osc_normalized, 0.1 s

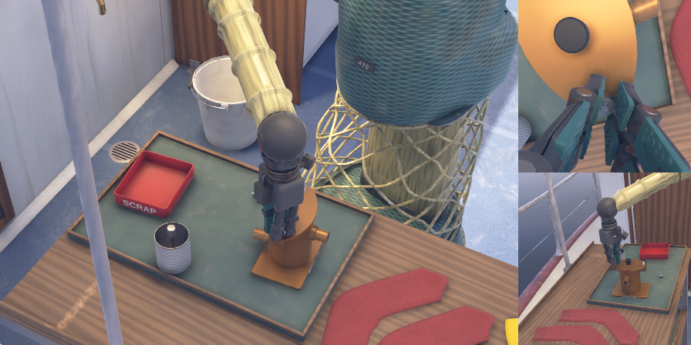R 782 223 1012, 0 1 -100, 34 94 1, 13. Camera 1635 904 2259, -53 -46 -71, -66 75 1

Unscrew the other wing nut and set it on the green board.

[0.000, 0.000, 0.000, 0.003, -0.006, 0.334, 0.99]
